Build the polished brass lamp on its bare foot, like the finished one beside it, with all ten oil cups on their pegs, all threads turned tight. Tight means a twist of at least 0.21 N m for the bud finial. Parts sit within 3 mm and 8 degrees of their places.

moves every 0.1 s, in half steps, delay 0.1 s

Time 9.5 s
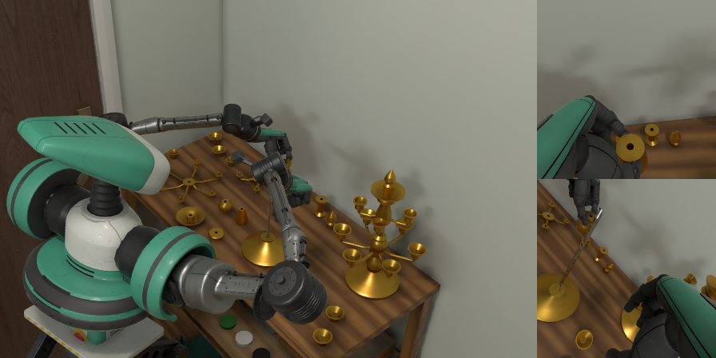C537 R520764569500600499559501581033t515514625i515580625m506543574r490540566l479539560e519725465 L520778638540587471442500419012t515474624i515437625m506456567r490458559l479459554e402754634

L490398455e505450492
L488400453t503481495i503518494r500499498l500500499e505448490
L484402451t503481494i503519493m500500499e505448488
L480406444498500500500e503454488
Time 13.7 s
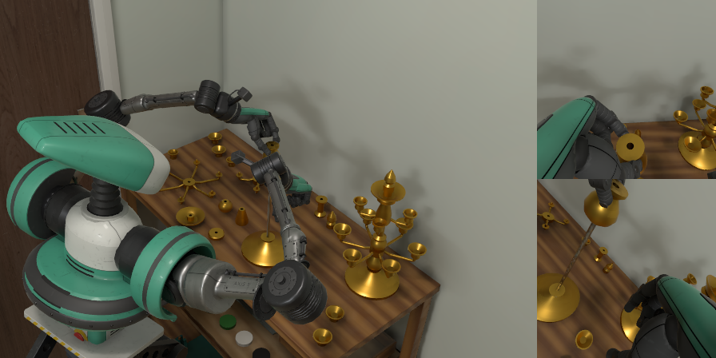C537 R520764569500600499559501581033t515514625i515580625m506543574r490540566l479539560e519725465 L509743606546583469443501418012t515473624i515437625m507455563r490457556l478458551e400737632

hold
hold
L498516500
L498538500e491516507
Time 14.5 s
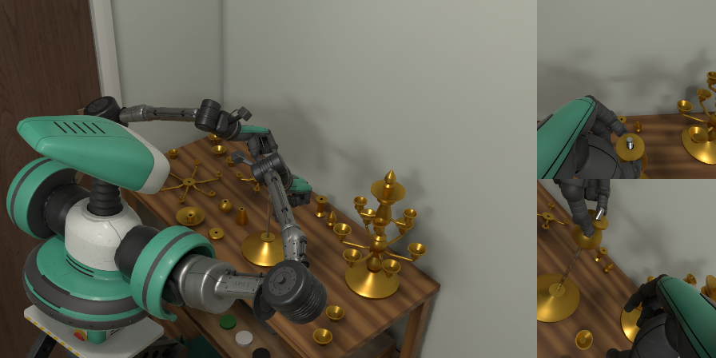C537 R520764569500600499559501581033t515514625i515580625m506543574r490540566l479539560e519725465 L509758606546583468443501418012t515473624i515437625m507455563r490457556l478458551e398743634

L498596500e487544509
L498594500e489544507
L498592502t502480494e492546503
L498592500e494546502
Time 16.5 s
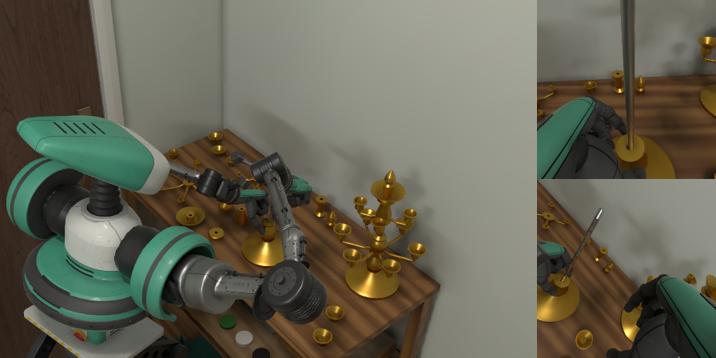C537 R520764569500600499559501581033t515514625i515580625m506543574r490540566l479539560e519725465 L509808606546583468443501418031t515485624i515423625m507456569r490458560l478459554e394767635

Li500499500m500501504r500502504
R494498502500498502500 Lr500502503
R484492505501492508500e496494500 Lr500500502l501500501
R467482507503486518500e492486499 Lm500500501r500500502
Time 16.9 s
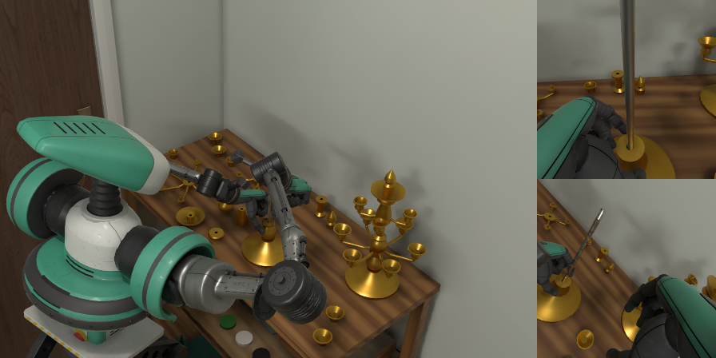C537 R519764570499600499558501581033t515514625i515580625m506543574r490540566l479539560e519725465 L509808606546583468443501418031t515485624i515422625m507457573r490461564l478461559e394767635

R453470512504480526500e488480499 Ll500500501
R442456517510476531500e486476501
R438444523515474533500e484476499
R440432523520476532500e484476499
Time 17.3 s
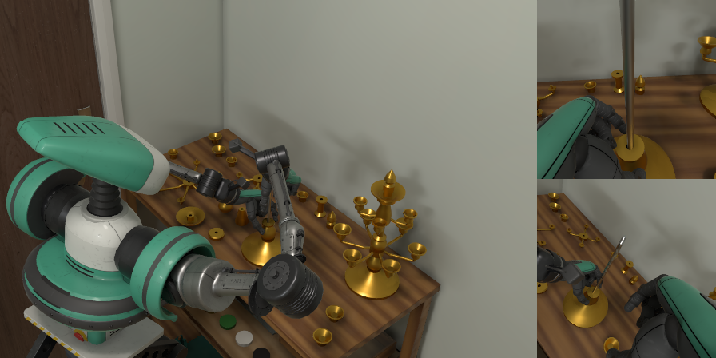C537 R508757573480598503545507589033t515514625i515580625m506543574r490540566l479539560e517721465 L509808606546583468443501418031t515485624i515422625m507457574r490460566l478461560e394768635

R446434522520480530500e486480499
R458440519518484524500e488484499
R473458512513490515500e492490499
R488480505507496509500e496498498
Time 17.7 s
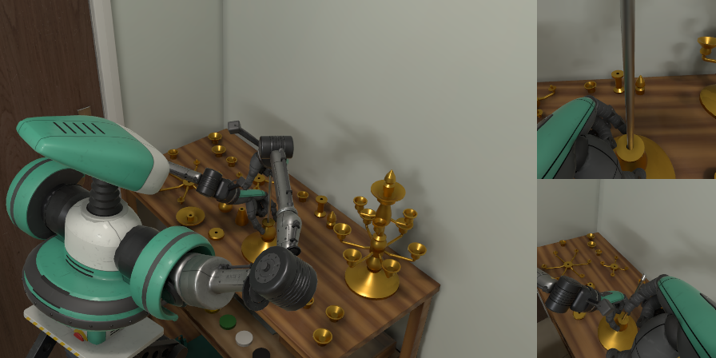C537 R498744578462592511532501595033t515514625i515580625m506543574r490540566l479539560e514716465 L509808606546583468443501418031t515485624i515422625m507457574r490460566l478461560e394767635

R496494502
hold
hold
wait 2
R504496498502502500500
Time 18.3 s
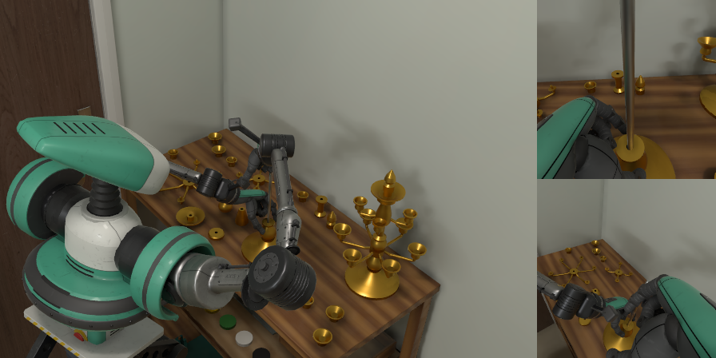C537 R497742578460591513531500595033t515514625i515580625m506543574r490540566l479539560e513716465 L509808606546583468443501418031t515485624i515422625m507457574r490460566l478461560e394767635

R510492497504504502500
R519486493506506502500
R525480492508508505500
R529476490509510507500e501522482
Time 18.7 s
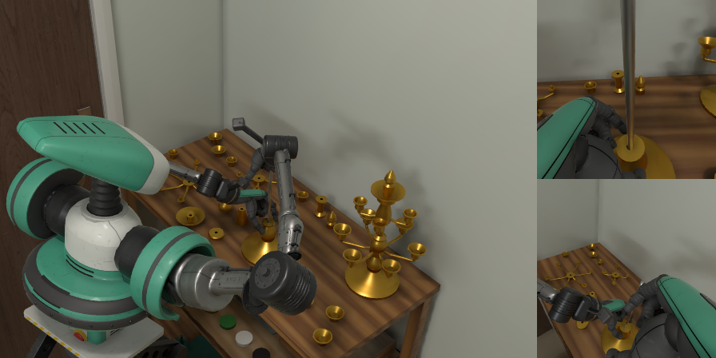C537 R500740578459590517534498594033t515514625i515580625m506543574r490540566l479539560e514718464 L509808606546583468443501418031t515485624i515422625m507457574r490460566l478461560e394767635

R533472491511512509500e502526480
R537470489515514511500e504532478
R539468487517514513500e508540479
R541466485517514513500e510544481
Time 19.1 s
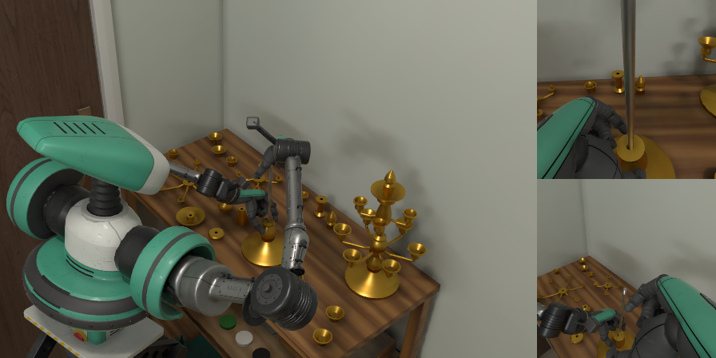C537 R507735576455584529543492590033t515514625i515580625m506543574r490540566l479539560e514724460 L509808606546583468443501418031t515485624i515422625m507457574r490460566l478461560e394767635

R543468485517512515500e513550487
R543468487519512518500e515554491
R539470491519510520500e516556495
R535470495519508520500e520556504
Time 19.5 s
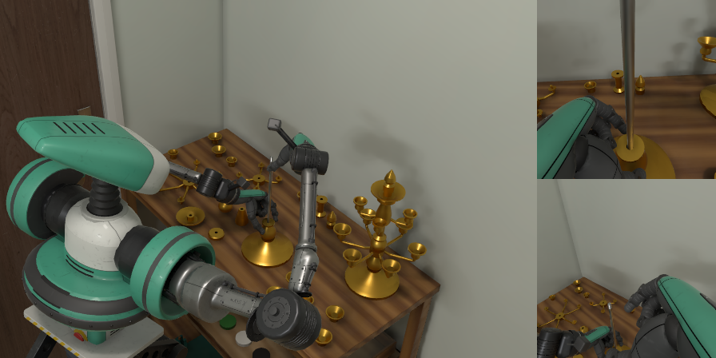C537 R515728574449574544552486584033t515514625i515580625m506543574r490540566l479539560e517734457 L509808606546583468443501418031t515485624i515422625m507457574r490460566l478461560e394767635

R530472500518506522500e525558514
R526472506518504522500e528556522
R515474515517500519500
R506472525515496517500e533542545
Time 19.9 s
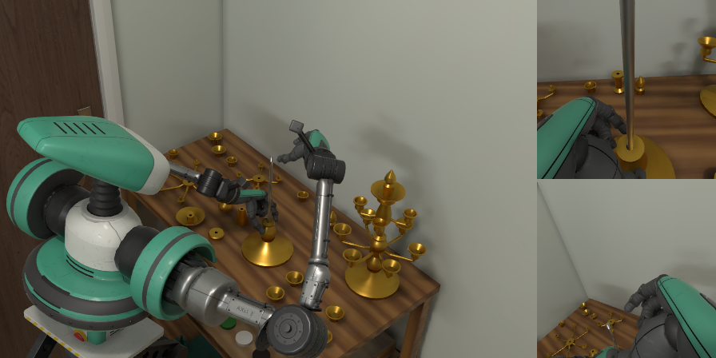C537 R521721574441559555557483580033t515514625i515580625m506543574r490540566l479539560e522746459 L509808606546583469443501418031t515485624i515422625m507457574r490460566l478461560e394767635

R497472536511494517500e537538559 Le500498500
R486472549507490517500e540528573
R471472564503486514500e539512589
R460476579497484510500e536500603
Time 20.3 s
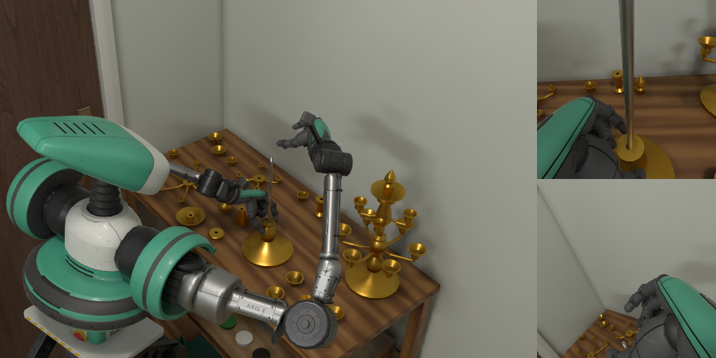C537 R519716583431547555555485582033t515514625i515580625m506543574r490540566l479539560e529753471 L509808606546583469443501418031t515485624i515422625m507457574r490460566l478461560e394767635

R445480590492484505500e529488615
R432486595486486501500e520478624
R422492594482486497500e508468625
R416496592481488490500e496460620
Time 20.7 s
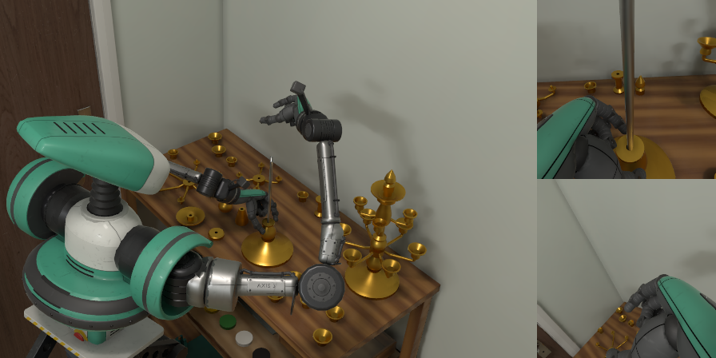C537 R507713601424549542545493589033t515514625i515580625m506544574r490540566l479539560e535751494 L509808606546583468443501418031t515485624i515422625m507457574r490460566l478461560e394767635

R409496587479490486500e483448613
R401502580477494482500e471442608
R398502574480496478500e462438597
R398510566482500474500
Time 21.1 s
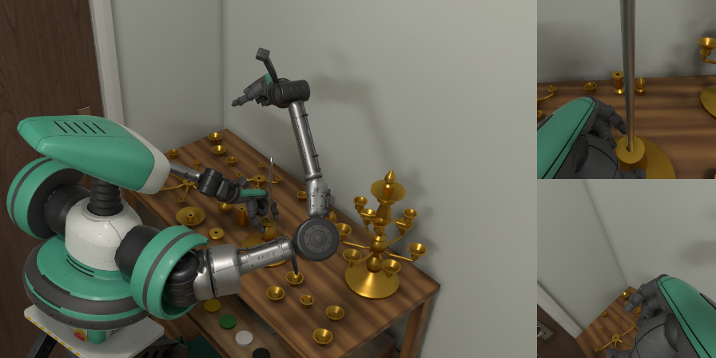C537 R489713619427562528538504592033t515514625i515580625m506544574r490540566l479539560e532741518 L509808606546583468443501418031t515485624i515422625m507457574r490460566l478461560e394767635

R403510558482502472500
R410510549484504473500
R414512541486506473500
R421512534490508471500
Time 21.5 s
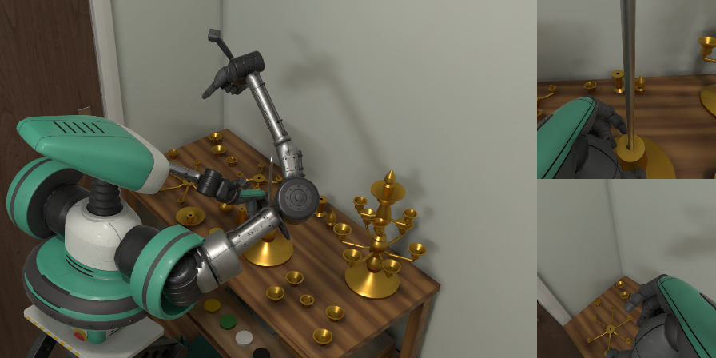C537 R470716630440578519540508591033t515514625i515580625m506544574r490540566l479539560e522729536 L509808606546583468443501418031t515485624i515422625m507457574r490460566l478461560e394767635

R430512528492508471500e441452539
R440512523494508475500e443454532
R450510520494510477500
R457508515498508480500
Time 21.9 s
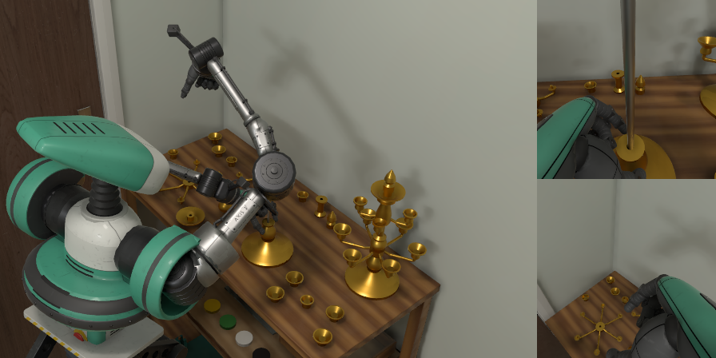C537 R456719636457589517546506588033t515514625i515580625m506544574r490540566l479539560e510719545 L509808606546583468443501418031t515485624i515422625m507457574r490460566l478461560e394767635

R465508511497506482500
R473506508499506486500
R481504507499506490500
R488502503500504494500
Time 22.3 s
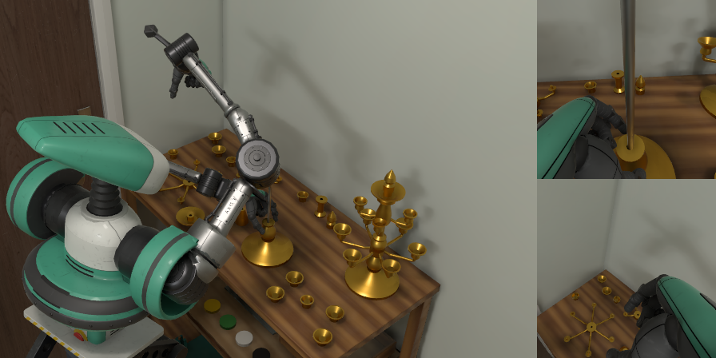C537 R450721638469594517551501586033t515514625i515580625m506544574r490540566l479539560e501714549 L509808606546583468443501418031t515485624i515422625m507457574r490460566l478461560e394767635

R494500502500500496500
hold
R500500500500500500500
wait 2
R513502493 L491496507500504500500
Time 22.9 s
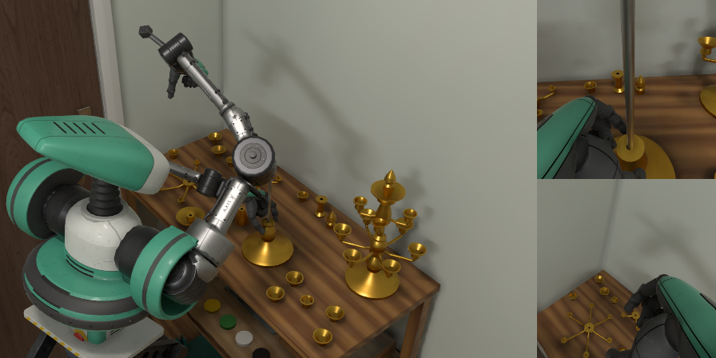C537 R449721639471594517552500586033t515514625i515580625m506544574r490540566l479539560e499713550 L509808606546583468443501418031t515485624i515422625m507457574r490460566l478461560e394767635

R530510482500498500500 L479494516502508500500i500499500
R553518470500494498500t500497500i500503500 L463490533502516502500t500502500i500498500
R571526462500492498500e568526457 L454488548500524502500
R586530455498492498500e575532444 L452486570500530502500
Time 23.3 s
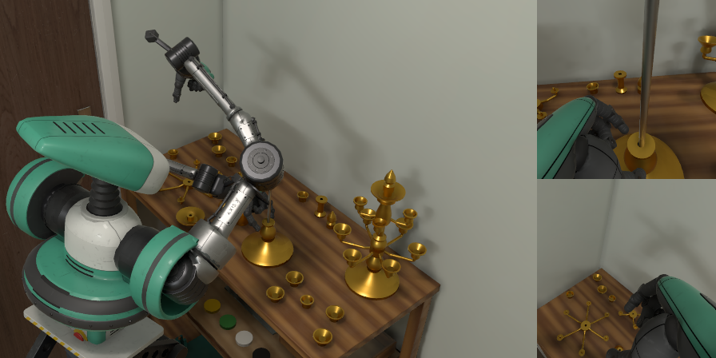C537 R454723636472594517550500586034t515513625i515581625m506544574r490540566l479539560e505716547 L505807609544583467438501421031t515485624i515421625m507457574r490460566l478461560e388766637

R590532451498490498500i500501500e573538440 L459490585502532502500
R592534449498490498500e567540435 L466496596502534502500
R592534449498490498500 L472502600502536502500
R592534449498490498500 L472506598502536502500
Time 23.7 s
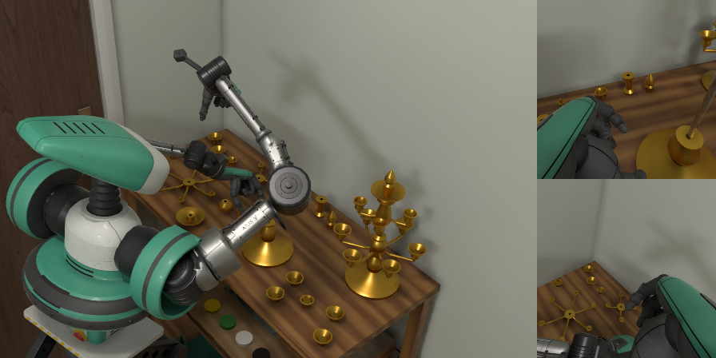C537 R473730626472595515545499590037t515511625i515583625m506544574r490540566l479539560e520723534 L496806625534584458422500437033t515487624i515420625m507457574r490460566l478461560e375761639

R590532451498490498500 L471508590502534500500
R592532451498492498500 L474508572502528500500
R590532451498492498500 L482508551500520500500
R590532449498490498500e526536428 L492504529500512500500
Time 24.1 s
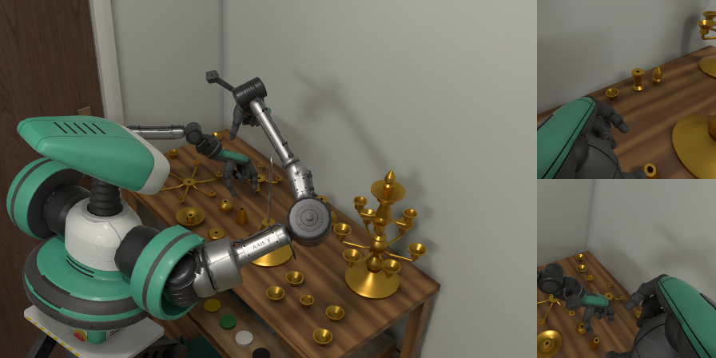C537 R492737615472595512539499592038t515511625i515583625m506544574r490540566l479539560e530733520 L490807644524585452410500456033t515487624i515420625m507457574r490460566l478461560e374764639

R590534449498490498500e520532427
R592534449498492498500e514532429 L500498500502502500500
R592534451498492498500e509532437 L498500498
R592532451498490498500e505526440
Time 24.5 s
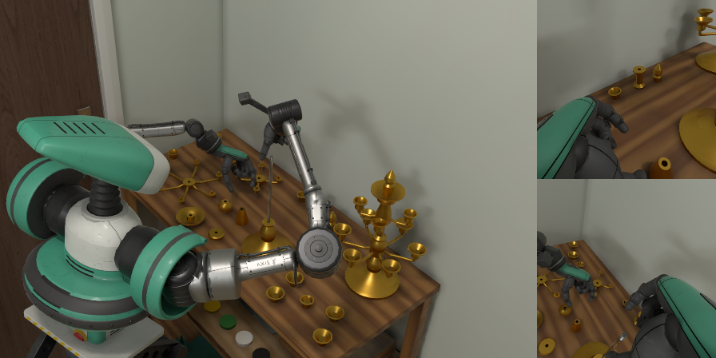C537 R510744604473596510532500595038t515511625i515583625m506544574r490540566l479539560e534740505 L489808648521585451408500461033t515487624i515420625m507457574r490460566l478461560e375766639

R590532451498490498500
R588532451498492498500
R584530455500492496500
R571526462500492496500
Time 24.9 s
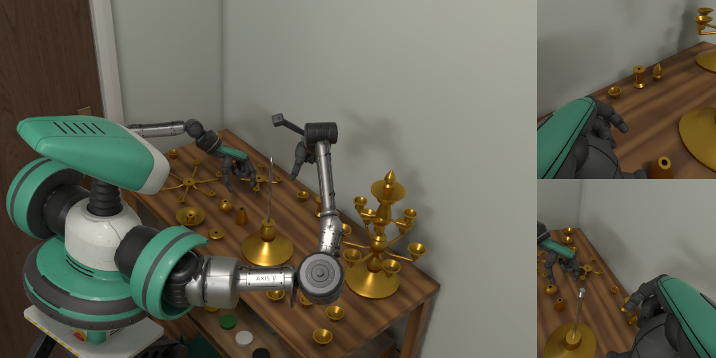C537 R529751594473596507526500597038t515511625i515583625m506544574r490540566l479539560e535746493 L489808648521585451408500461033t515487624i515420625m507457574r490460566l478461560e375765639

R552518472
R531510482498496500500
hold
hold
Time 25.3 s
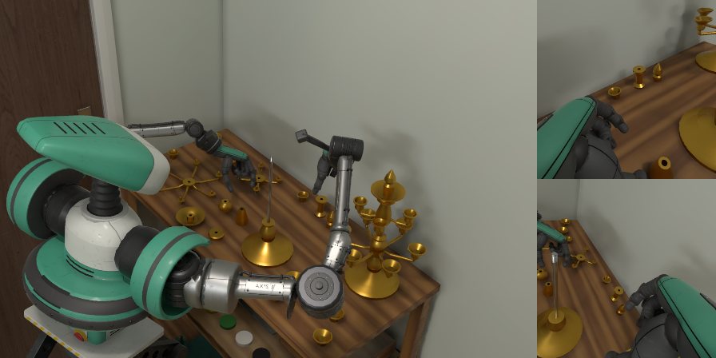C537 R541755587475597506522500598038t515511625i515583625m506544574r490540566l479539560e534749488 L489808648521585452408500461033t515487624i515420625m507457574r490460566l478461560e375765639

hold
hold
hold
R500500500 L502500500
hold
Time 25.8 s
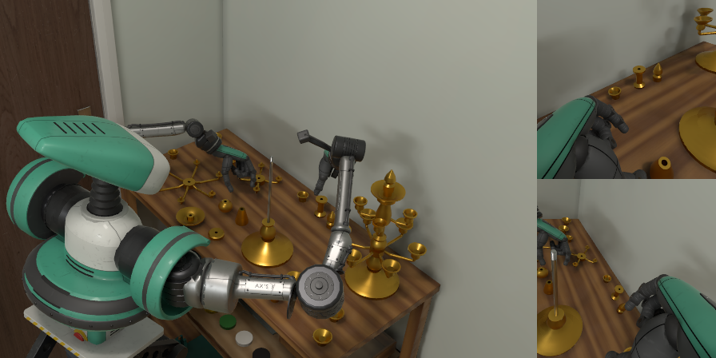C537 R541756587474597506522500598038t515511625i515583625m506544574r490540566l479539560e534749488 L489808648521585452408500461033t515487624i515420625m507457574r490460566l478461560e375765639

hold
hold
R498496500 L498496502
Re502506502 Le498504504
Re504514506 L500496500e497510508
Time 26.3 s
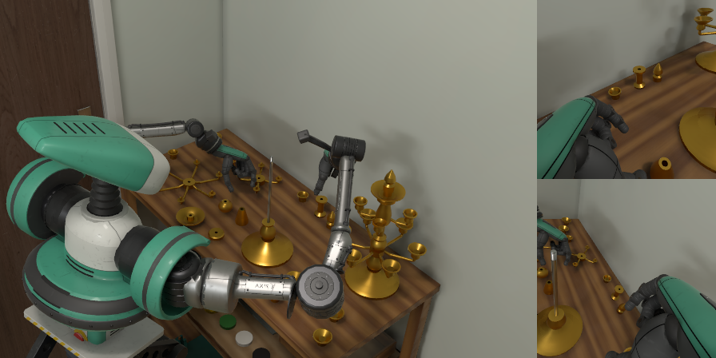C537 R541755587474597506522500598038t515511625i515583625m506544574r490540566l479539560e534749488 L489808648521585452408500461033t515487624i515420625m507457574r490460566l478461560e375765639

R500500498e507526511 L500500498e497520512
Re507530515 Le495522514
Re509532519 Le495526514
R498498500500500498500e509530519 L500496500e497526514
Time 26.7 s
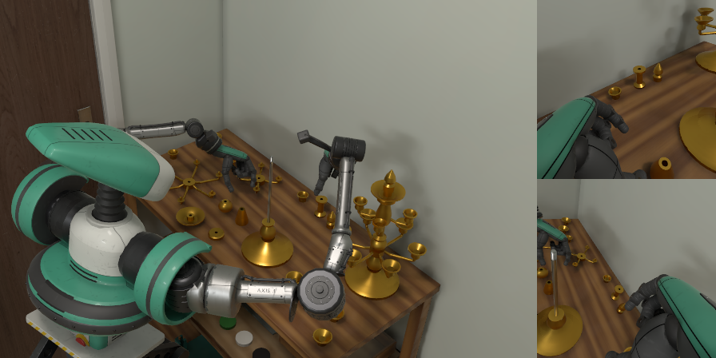C537 R541756587474596506522500598038t515511625i515583625m506544574r490540566l479539560e535753490 L489808648521585452408500461033t515487624i515420625m507457574r490460566l478461560e375769641

Re507528517 L500498500e499524512
R500500498e505522514 Le499520508
Re504514506 L500498500
L498498498
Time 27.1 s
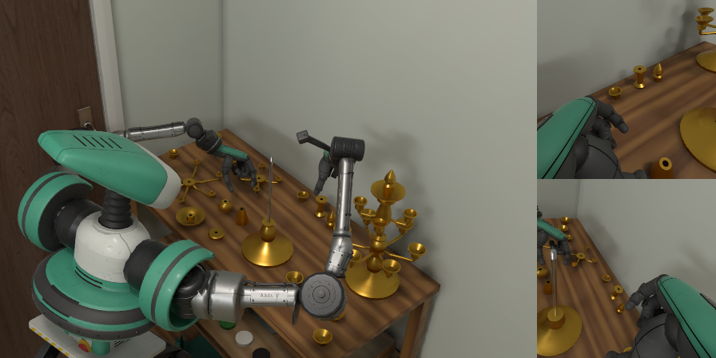C537 R541756587475597506522500598038t515511625i515583625m506544574r490540566l479539560e537759494 L489808648521585452408500461033t515487624i515420625m507457574r490460566l478461560e374774643

L498500498
hold
hold
hold
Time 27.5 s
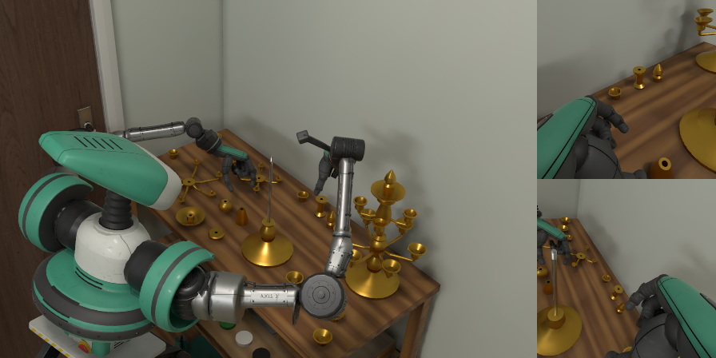C537 R541755587475597506522500598038t515511625i515583625m506544574r490540566l479539560e537759494 L489808648521585452408500461033t515487624i515420625m507457574r490460566l478461560e374775643

L498498520500506500500
L495494544500512500500
L484496569500518500500
L471502584502524502500
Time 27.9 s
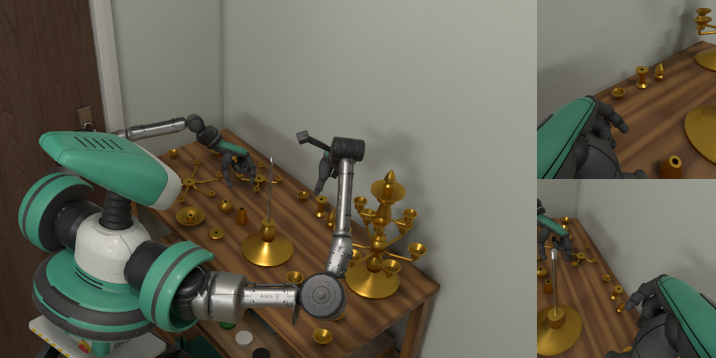C537 R541756587475597506522500598038t515511625i515583625m506544574r490540566l479539560e537759494 L488807654518585450406500466033t515487624i515420625m507457574r490460566l478461560e376775643

L455508591502528502500
L443508586502528500500e542492497
L428506573502528500500
L417504562504528500500
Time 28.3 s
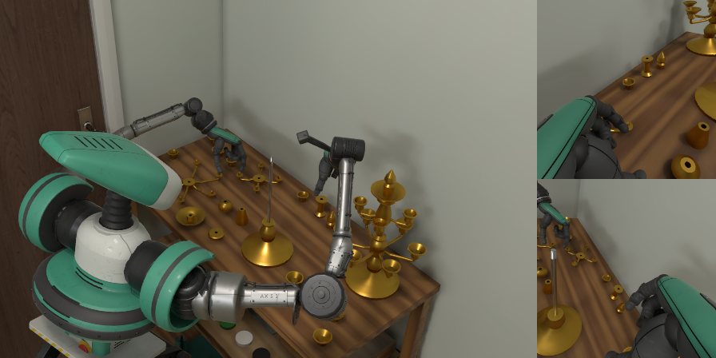C537 R541756587475597506522500598038t515511625i515583625m506544574r490540566l479539560e537759494 L478808671508585449401500485033t515487624i515420625m507457574r490460566l478461560e385776643

R498500500 L406514543502526500500
L402520524502526500500
L403530510502526502500
L414534501502524502500
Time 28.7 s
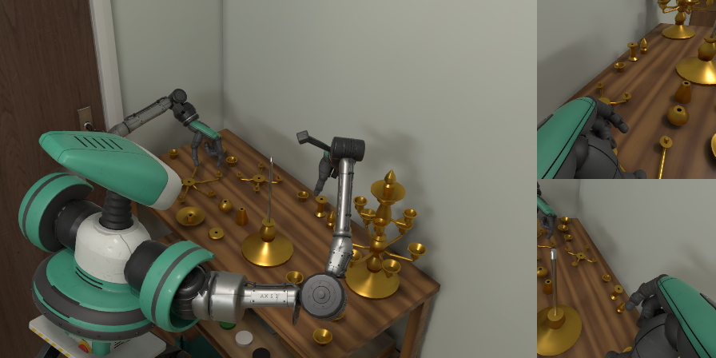C537 R541756587475597506522500598038t515511625i515583625m506544574r490540566l479539560e537759494 L459811679499586449400500504033t515487624i515420625m507457574r490460566l478461560e385775643

L434532497502518500500
L456524496500512500500
L478512498
hold
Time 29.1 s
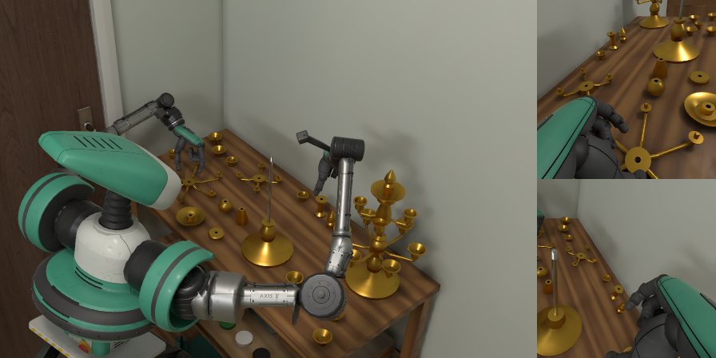C537 R541756587475597506522500598038t515511625i515583625m506544574r490540566l479539560e537759494 L446817679493586450401500515033t515487624i515420625m507457574r490460566l478461560e378778643

L500500498
hold
hold
L502516496
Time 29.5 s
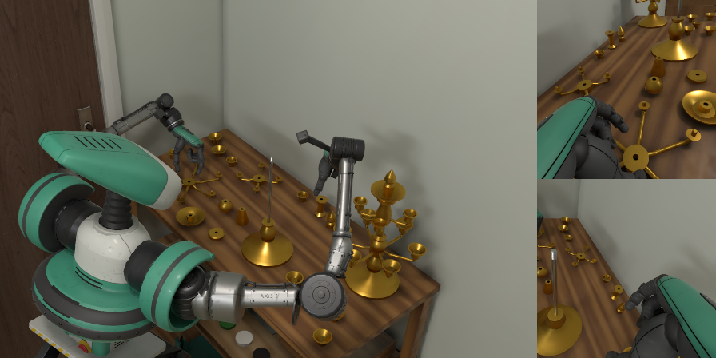C537 R541756587475597506522500598038t515511625i515583625m506544574r490540566l479539560e537759494 L446818679492586450401500515033t515487624i515420625m507457574r490460566l478461560e377779643

L505534490e496508500
L505548490502502500500e498512500
L502550494t500497500i500503500
L502542496500500500500t500495500i500505500
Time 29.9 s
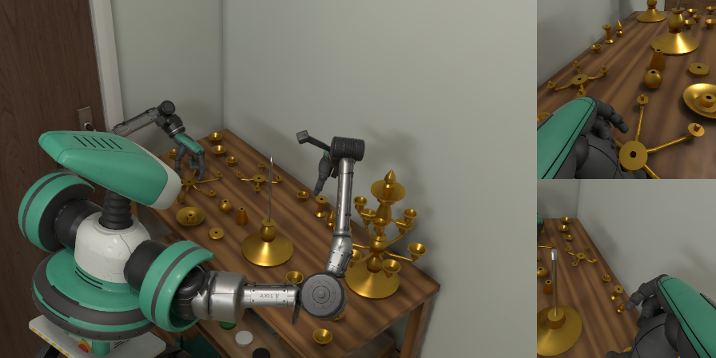C537 R541756587475597506522500598038t515511625i515583625m506544574r490540566l479539560e537759494 L447825677492587451401500516033t515487624i515420625m507457574r490460566l478461560e377780643

L502528500t500495500
Lt500496500i500504500
L498508498t499496500i500504500
Li500504500
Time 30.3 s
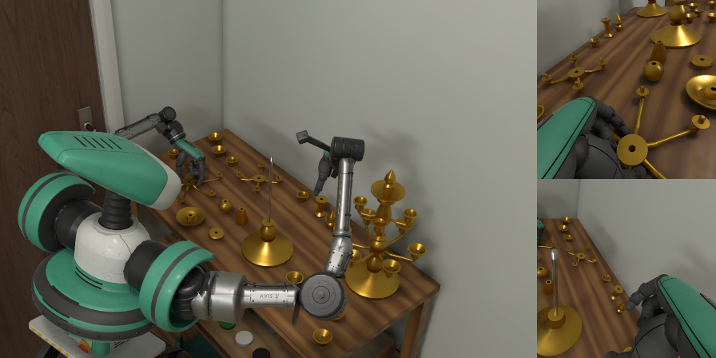C537 R541755587475597506522500598038t515511625i515583625m506544574r490540566l479539560e537759494 L447829677492587451401500516027t516483624i515426625m507457574r490460566l478461560e378782642

Lt499496500i500504500
Lt499496500i500504500
Lt499500500i500505500
Li500505500
Li500505500
Lt499493499i500506498
L498504500t500479496i502518495m500500497r500499498l501500498
L498502500t501467491i504528489r500500497
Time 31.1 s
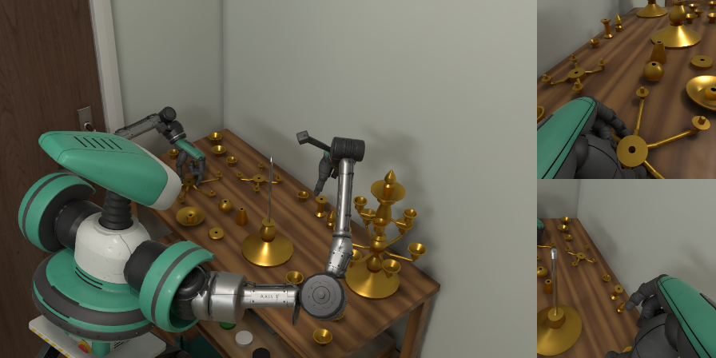C537 R541756587475597506522500598038t515511625i515583625m506544574r490540566l479539560e537759494 L447829677492587451401500516024t516483624i515431625m507457574r490460566l478461560e378783642

Lt502465489i505531488m500500497r500500497l501500497
Lt502465489m500500497r500500497
Li506531487m500500497r500500497l501500497
Lm500500497r500500497
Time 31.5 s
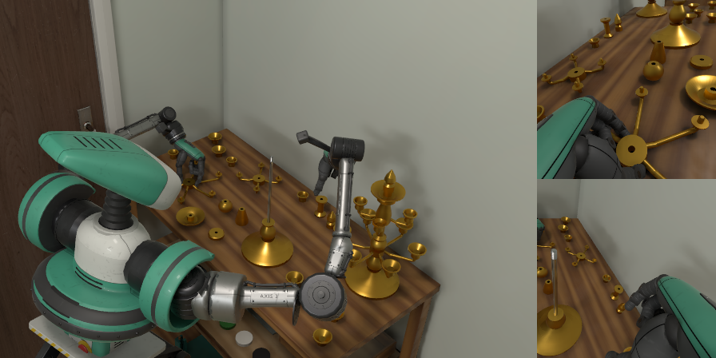C537 R541756587475597506522500598038t515511625i515583625m506544574r490540566l479539560e537759494 L447829677492587451401500516020t517480624i515432625m507457570r490460562l479461557e378783642

Lm500500497r500500497l500500498
Lm500500497r500499497l500500498
hold
Lm500500497l500499498
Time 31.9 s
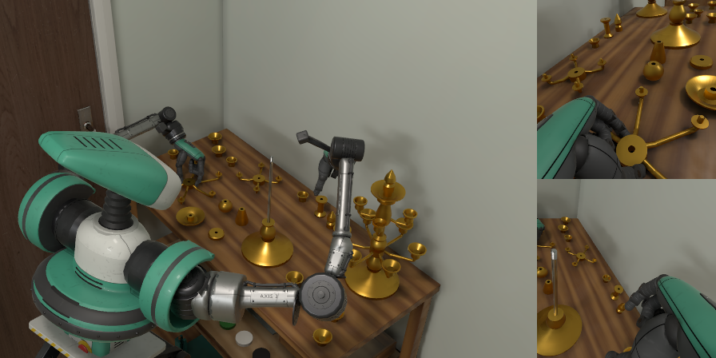C537 R541756587475597506522500598038t515511625i515583625m506544574r490540566l479539560e537759494 L447829677492587451401500516020t517480624i515432625m507456566r491460558l479461553e378783642

L502498498
L515490491t501466489m500499498r499499499
L531478484
L544466481t502469490i505529489m500499499r500499499l500499499
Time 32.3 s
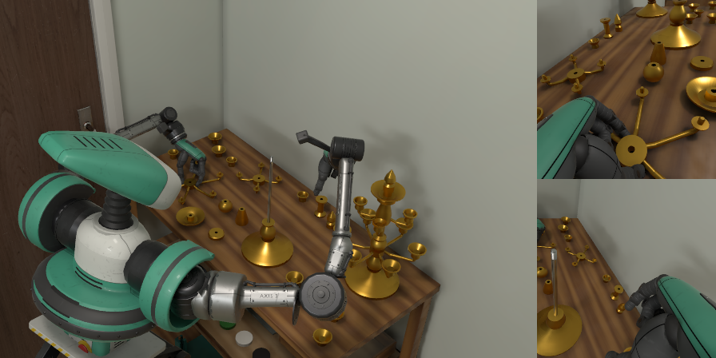C537 R541756588475597506522500598038t515511625i515583625m506544574r490540566l479539560e537759494 L449828676492587451401500516021t515480624i515432625m507456563r490459557l479460552e378783642

L546458480t505466488i506532487r500498499
L546452478l500499499
L548448476t505466489
L555438470500498500500
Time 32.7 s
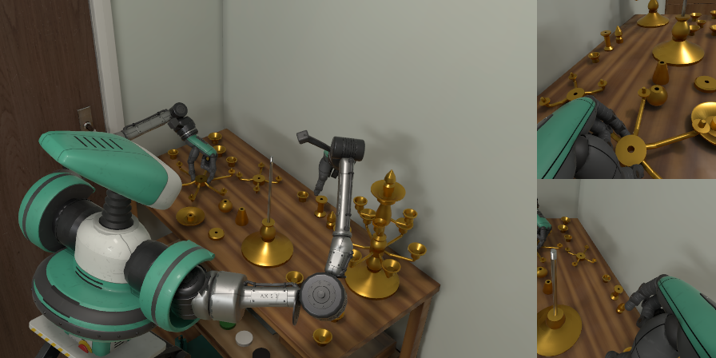C537 R541756587475597506522500598038t515511625i515583625m506544574r490540566l479539560e537759494 L458820672492587451401500516021t514479624i515432625m507455562r490457556l478458551e381781642

L561426465e524470500
L561414461500496500500e522462502
L555406458500496500500e520462500
L545402459500494500500e514462499
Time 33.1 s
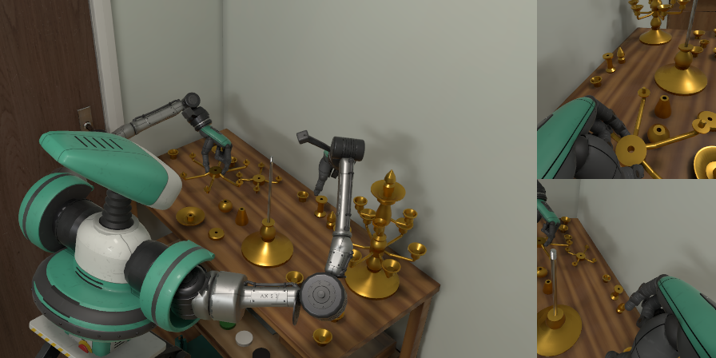C537 R541756587475597506522500598038t515511625i515583625m506544574r490540566l479539560e537759494 L471806665493587451401499514021t514480624i515432625m507455562r490457556l478458551e386775643

L537396461500492498500e510460499
L531394460500490498500e506458498
L525392460500490500500e506456496
L521394460498488500500e504454496
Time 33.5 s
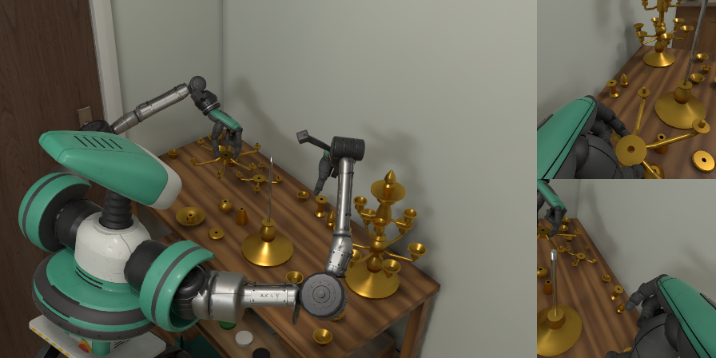C537 R541756588475597506522500598038t515511625i515583625m506544574r490540566l479539560e537759494 L479785657496587451400500508021t514480624i515432625m507455562r490457556l478458551e388767642

L519392459498486500500
L519392459500484500500
L521394458500482500500
L524396454500480500500
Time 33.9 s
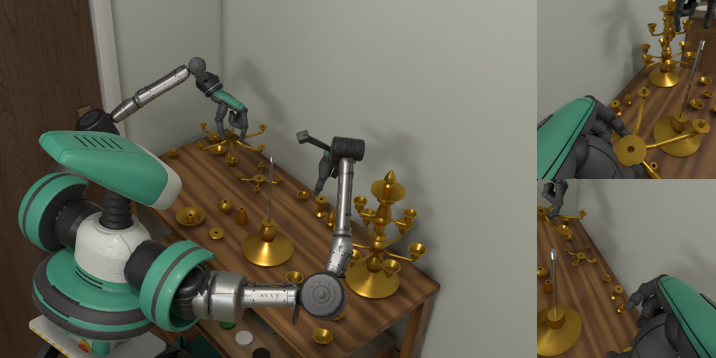C537 R541756588475597506522500598038t515511625i515583625m506544574r490540566l479539560e537759494 L483764649501587450400499498021t514480624i515432625m507455562r490457556l478458551e389757641

L528398450500478498500e507444485
L534402447500474498500t506466489i506532487
L539410441500470500500
L545420435500466500500
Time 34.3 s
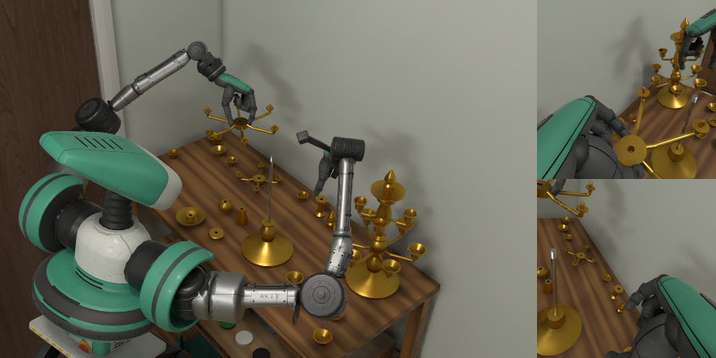C537 R541756587475597506522500598038t515511625i515583625m506544574r490540566l479539560e537759494 L490744639510587451402500481021t515480624i515432625m507455562r490457556l478458551e392747638

L552434430500464500500
L554464428500462500500e514458475
L550496430500462500500e504464480
L535530443498462498500
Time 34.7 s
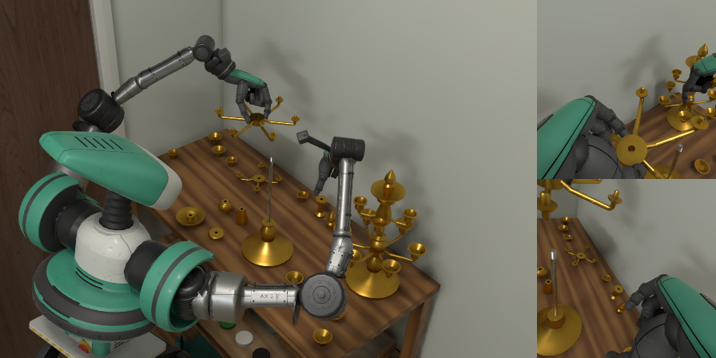C537 R541756587475597506522500598038t515511625i515583625m506544574r490540566l479539560e537759494 L501734624521587456410500456021t516480624i515432625m507455562r490457556l478458551e396737633

L522550454498462498500
L506554470498466500500
L499542482500474500500
L497522492500484500500
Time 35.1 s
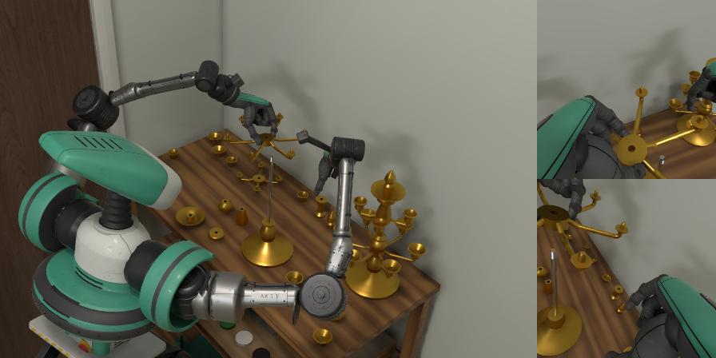C537 R541756587475597506522500598038t515511625i515583625m506544574r490540566l479539560e537759494 L506744616532587462424500435021t517480624i515432625m507455562r490457556l478458551e393734632

L498506496
hold
Lt502466488
hold
